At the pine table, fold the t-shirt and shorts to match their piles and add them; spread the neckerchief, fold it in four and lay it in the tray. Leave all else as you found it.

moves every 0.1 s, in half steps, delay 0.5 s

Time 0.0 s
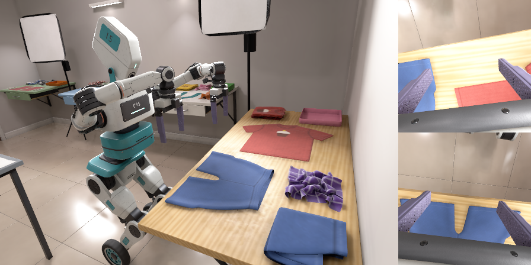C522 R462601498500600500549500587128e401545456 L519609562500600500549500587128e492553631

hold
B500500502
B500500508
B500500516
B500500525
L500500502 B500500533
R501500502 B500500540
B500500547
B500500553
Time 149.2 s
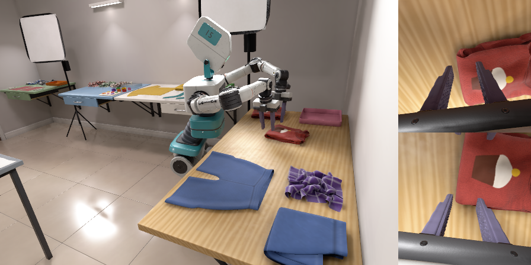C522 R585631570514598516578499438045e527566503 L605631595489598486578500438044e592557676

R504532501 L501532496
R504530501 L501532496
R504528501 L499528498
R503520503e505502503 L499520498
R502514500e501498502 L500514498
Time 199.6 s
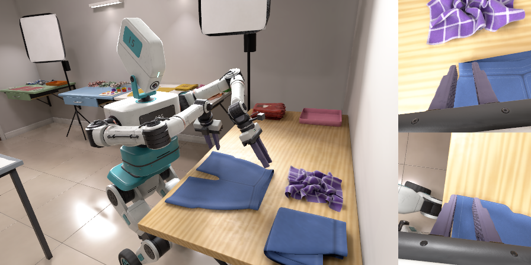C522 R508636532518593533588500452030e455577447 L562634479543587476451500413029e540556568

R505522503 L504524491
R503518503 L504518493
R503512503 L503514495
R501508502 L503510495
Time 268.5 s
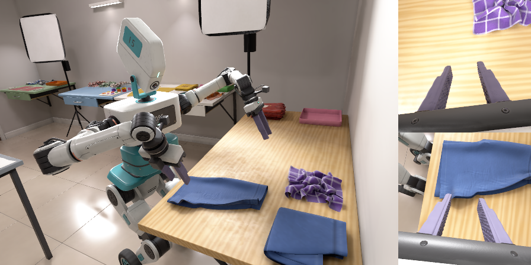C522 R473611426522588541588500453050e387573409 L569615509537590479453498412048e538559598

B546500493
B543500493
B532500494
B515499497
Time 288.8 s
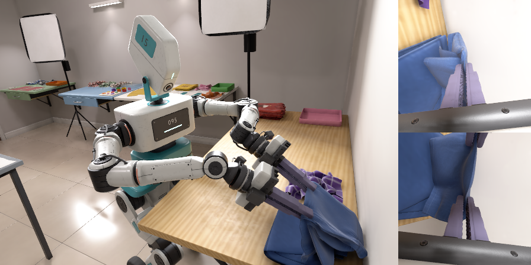C522 R559610373584551481547415476006e428582396 L572610398567552446547415476007e546580507

hold
hold
R493500504 L493500504
R484500509501500502500 L484502509501500502500e502512500
R475502513 L475502511e502520500
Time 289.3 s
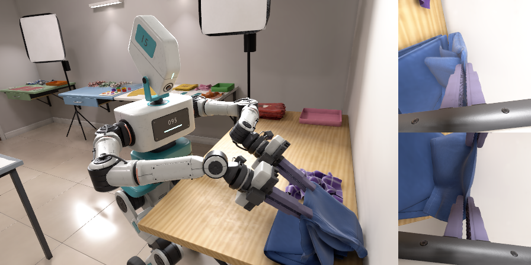C522 R559610374583552481548415476006e429582396 L572610398567552446547415476007e546580507

R470506514501500502500 L470506514501500504500e502518500
R470508516501500502500 L469508518501500504500e505516505
R470508516503500503500 L471512518503500505500e502520500
R470512516503500505500 L472514516e500522498
R472518514503500505500 L470518514503500503500e497526497
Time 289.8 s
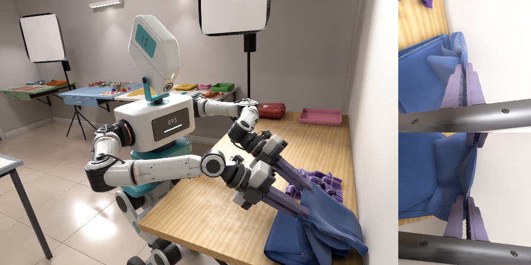C522 R556611375583553481548416475006e425581395 L568611400566553447548415476007e546582507

R475518513501500504500 L473520512503500505500e498528500
R475522513501500504500 L475522513503500505500e497526497
R475524513503500505500 L476524513503498505500e496528499
R477528511503500505500 L477528511e496528499
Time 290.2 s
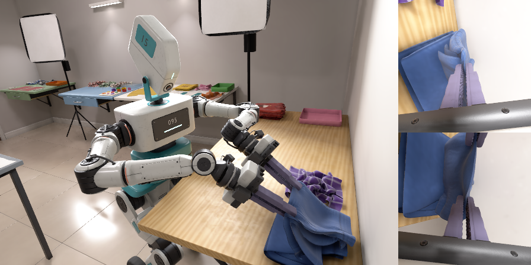C522 R549613379581555482550418474006e419581394 L562613404564555447550417474007e547587508

R482530508503500505500 L482530508501500504500e496528499
R486534509503500505500 L486530507503500505500e496530501
R490534506501498504500 L490534506e494532501
R493534504501498502500 L493534504501500502500e497526503
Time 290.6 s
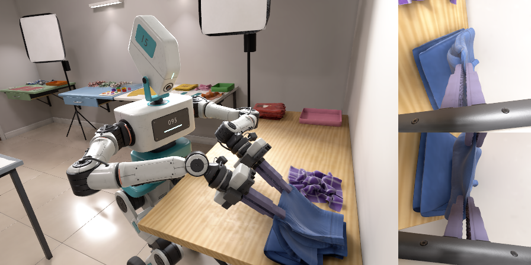C522 R543618382579558483553420473006e415582393 L556618406562559448553420473006e546593507

R496532501501500502500 L496532501e497522503
R498528500501500504500 L500528500501500502500
R500520500 L500522500
R500514500501500502500 L502514500501500502500
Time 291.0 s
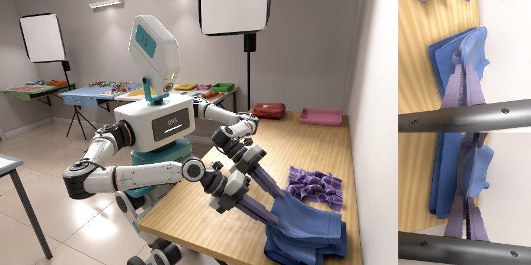C522 R540625383578561484556422472006e412584393 L553625408561561449555422472006e545599508

R500508500
L500502500
L500502500
hold
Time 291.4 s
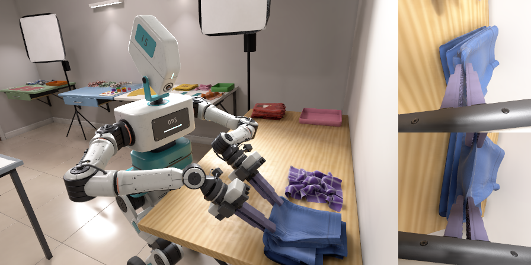C522 R539630384576563485557423471006e413586393 L552630408560562450556423471006e545603508

hold
hold
R500500500500500500521 L500500500500500500521
hold
hold
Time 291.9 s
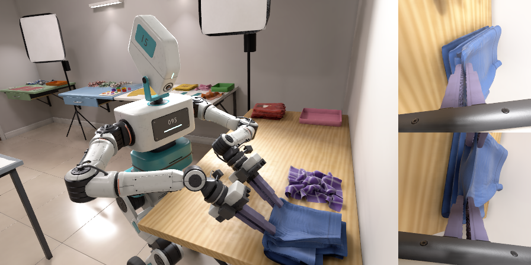C522 R539632384576563485558424471006e413586393 L552632408559563450557423471006e545604508

hold
hold
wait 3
R488498506 L488498506e496510499
R476494513 L477494511e494516499
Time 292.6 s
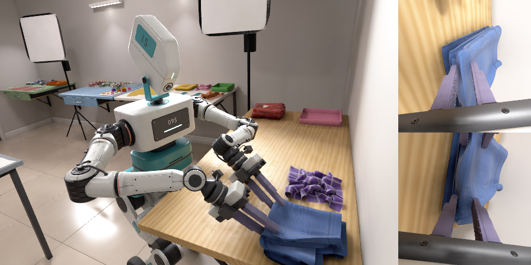C522 R539632384576563485558424471027e413586393 L552632408559563450557423471027e545604508

R465486517 L465488517e493514496
R461478520501500502500 L460480522501500502500e493506494
R463470518504500507500 L461470520504500507500
R469462518506500512500 L468464515506500512500
R474458515507500516500 L472458514507500516500
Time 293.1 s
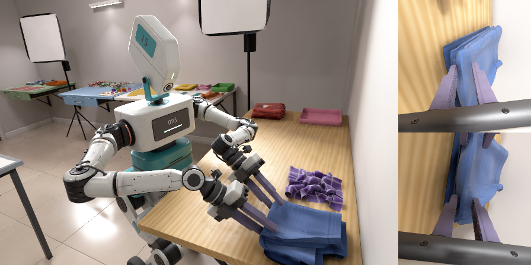C522 R537631385576563485558424471027e410586392 L550631410559563450557423471027e544605508

R476456513509500516500 L475456513509500516500
R481460510509500516500 L479460510510500517500
R484466507509500516500 L486464507509500514500
R490472506507500514500 L491472504506500512500
